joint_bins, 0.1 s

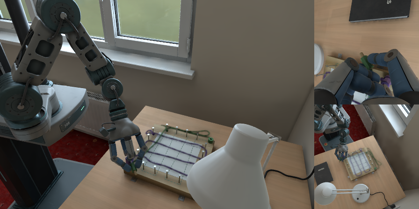R joints 56 -104 30 136 41 16 -93, 472 -107 89, 41 -50 -77, -49 59 -64, 0, tips 0 21 128, 16 0 157, 0 -19 96, -15 0 156. Torso joints 502. Base. Camera 670 -543 665, -21 79 -57, 97 25 0

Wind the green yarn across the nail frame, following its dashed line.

137 127 133 126 127 121 124 0 128 128 128 128 128 128 128 128 128 128 128 128 129 128 128 128
